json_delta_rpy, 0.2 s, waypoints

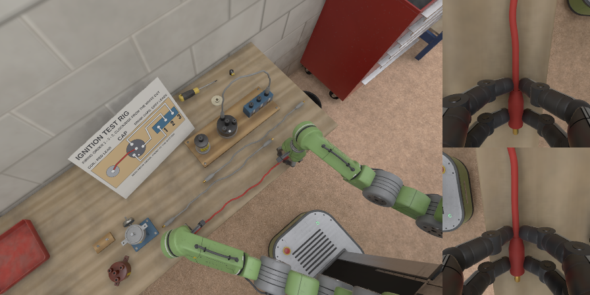R 520 -43 34, 3 5 -100, 100 -2 3, 3, tips 18 -9 146, 18 10 146, -18 13 146, -18 -13 146. L 514 467 34, 2 -4 -100, -100 -4 -2, 3, tips 19 9 147, 18 -10 146, -18 -13 146, -18 13 146. Base. Camera 436 348 1099, 26 -18 -95, -62 -78 -2

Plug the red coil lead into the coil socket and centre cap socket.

{"right": {"position": {"x": -0.2, "y": -0.5, "z": 45.8}, "rotation": {"roll": 6.1, "pitch": -3.3, "yaw": -4.0}, "grip": 0.00, "thumb": {"thumb_x": 0.0, "thumb_y": 28.8, "thumb_z": -18.2}, "index": {"index_x": 0.0, "index_y": -39.9, "index_z": -28.7}, "middle": {"middle_x": 0.0, "middle_y": -41.5, "middle_z": -27.8}, "ring": {"ring_x": 0.0, "ring_y": 40.7, "ring_z": -27.6}}, "left": {"position": {"x": 0.6, "y": -2.3, "z": 47.7}, "rotation": {"roll": -4.9, "pitch": -3.4, "yaw": 3.1}, "grip": 0.00, "thumb": {"thumb_x": -0.1, "thumb_y": -31.2, "thumb_z": -20.5}, "index": {"index_x": 0.0, "index_y": 42.0, "index_z": -30.3}, "middle": {"middle_x": 0.0, "middle_y": 42.2, "middle_z": -29.4}, "ring": {"ring_x": 0.0, "ring_y": -41.8, "ring_z": -29.3}}, "base": {"forward": 0.0, "left": -0.1, "turn_left": 0.0}}
